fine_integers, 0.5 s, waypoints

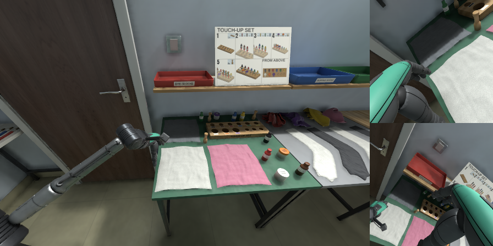R 430 30 1388, 0 0 -100, 100 0 0, 96, tips 15 -12 123, 21 106 124, 4 106 125, -13 107 122, -28 104 102. L 530 122 855, -1 -11 -99, -100 10 0, 96, tips 15 12 123, 21 -106 124, 4 -106 125, -13 -107 122, -28 -104 102. Base. Head 0 28. Camera 153 0 1298, 81 0 -59, 0 -100 0
42961,3012,138844,-22208,-22208,9,9600,1493,-1202,12307,2112,10564,12424,394,10632,12533,-1256,10667,12163,-2816,10435,10223,53031,12170,85521,20552,-22647,1158,9600,1504,1200,12308,2109,-10568,12423,397,-10622,12529,-1254,-10690,12154,-2815,-10438,10221,0,0,0,17,4898

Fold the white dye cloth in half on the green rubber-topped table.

54321,378,124698,-20647,-22472,-322,9600,1492,-1200,12307,2112,10562,12425,393,10631,12533,-1256,10666,12164,-2816,10434,10224,53038,12175,85522,20555,-22649,1155,9600,1503,1200,12308,2109,-10566,12423,397,-10619,12530,-1255,-10691,12154,-2815,-10437,10222,2,-22,-1,20,4893
